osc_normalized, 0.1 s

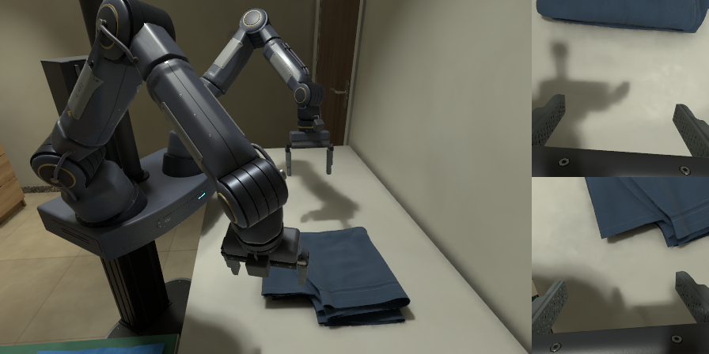R 527 -173 966, -9 33 -94, 96 27 1, 110. L 443 254 958, 13 -20 -97, -85 -53 0, 110. Base. Camera 713 -521 1364, -42 78 -46, 88 47 -1

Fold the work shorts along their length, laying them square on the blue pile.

[0.019, -0.078, 0.021, 0.008, 0.010, -0.023, -1.00, 0.000, -0.002, 0.000, 0.000, 0.000, 0.000, -1.00, 0.000, 0.000, 0.000]
